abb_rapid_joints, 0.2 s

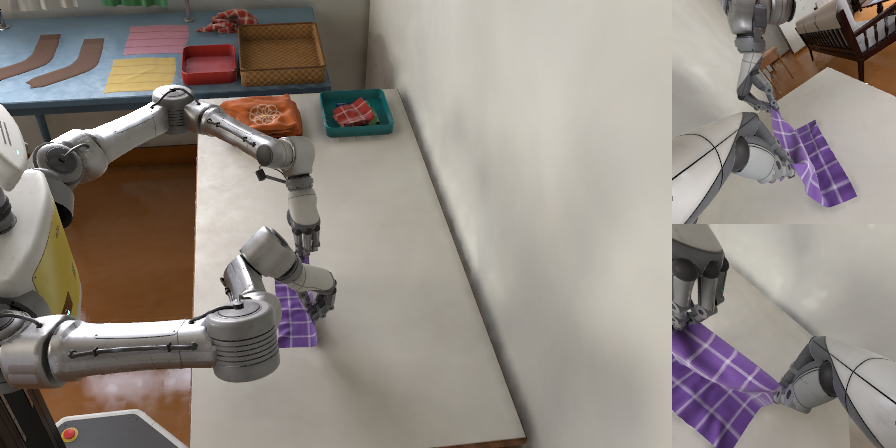R joints 97 35 -103 114 53 -67 109, 613 34 128, -6 0 -100, 100 8 -6, 0, tips 17 44 135, 18 58 136, 6 48 134, -11 51 131. L joints 55 66 -51 108 107 -60 -39, 605 217 127, 1 -7 -100, -11 99 -7, 0, tips 18 -46 135, 22 -58 137, 6 -53 135, -11 -51 131. Torso joints 674. Base. Camera 498 -952 1288, 12 73 -68, 99 -14 2
T_ROB_R: MoveAbsJ [97.0,35.1,-102.6,114.3,52.9,-66.8,108.6], vmax, fine, tool0;
T_ROB_R: g_MoveTo 0.0;
T_ROB_R: Set_thumb [17.4,44.1,134.9];
T_ROB_R: Set_index [18.1,57.8,136.3];
T_ROB_R: Set_middle [5.7,47.9,133.7];
T_ROB_R: Set_ring [-11.1,51.4,131.4];
T_ROB_L: MoveAbsJ [54.9,65.7,-51.0,107.5,106.9,-59.7,-39.1], vmax, fine, tool0;
T_ROB_L: g_MoveTo 0.0;
T_ROB_L: Set_thumb [17.7,-46.5,135.4];
T_ROB_L: Set_index [21.8,-58.1,136.7];
T_ROB_L: Set_middle [6.1,-53.2,135.3];
T_ROB_L: Set_ring [-11.4,-51.0,131.0];
Set_torso [673.7];
Set_base [0.0,0.0,0.0];

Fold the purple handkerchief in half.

T_ROB_R: MoveAbsJ [95.6,34.2,-103.1,110.5,52.7,-64.6,106.5], vmax, fine, tool0;
T_ROB_R: g_MoveTo 0.3;
T_ROB_R: Set_thumb [20.5,69.6,123.9];
T_ROB_R: Set_index [21.4,38.0,128.5];
T_ROB_R: Set_middle [5.7,43.5,131.7];
T_ROB_R: Set_ring [-11.1,51.9,131.3];
T_ROB_L: MoveAbsJ [55.1,63.5,-52.0,104.1,105.4,-59.6,-39.9], vmax, fine, tool0;
T_ROB_L: Set_thumb [20.9,-72.9,124.4];
T_ROB_L: Set_index [21.3,-39.9,130.2];
T_ROB_L: Set_middle [5.7,-45.7,131.2];
Set_torso [672.2];
Set_base [0.0,-0.1,0.0];
